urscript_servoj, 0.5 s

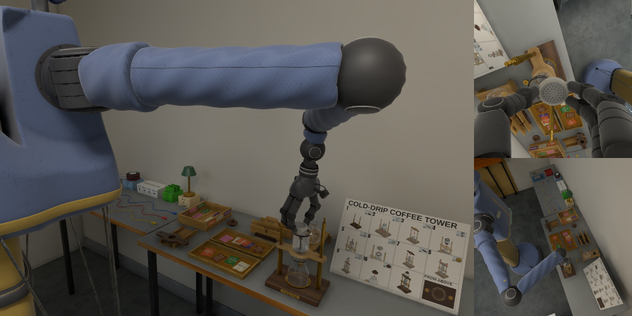R joints 98 67 -113 112 -69 0 -34, 648 -439 268, 2 11 -99, -98 19 1, 48, tips 0 -36 176, 15 35 178, -15 35 178. Torso joints 903. Base. Camera -183 -968 735, 68 69 -25, 71 -70 2
servoj([1.7092, 1.1623, -1.9795, 1.9602, -1.2003, 0.0078, -0.6000])
rq_move(174)
set_thumb([0.000, -0.036, 0.176])
set_index([0.015, 0.035, 0.178])
set_middle([-0.015, 0.035, 0.178])
set_torso([0.903])
set_base([0.000, 0.000, 0.0000])

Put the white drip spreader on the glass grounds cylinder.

servoj([1.6821, 1.1125, -1.9697, 1.8882, -1.1834, 0.0189, -0.6189])
rq_move(198)
set_thumb([0.000, -0.026, 0.174])
set_index([0.015, 0.027, 0.176])
set_middle([-0.015, 0.027, 0.176])
set_base([0.000, 0.000, 0.0002])
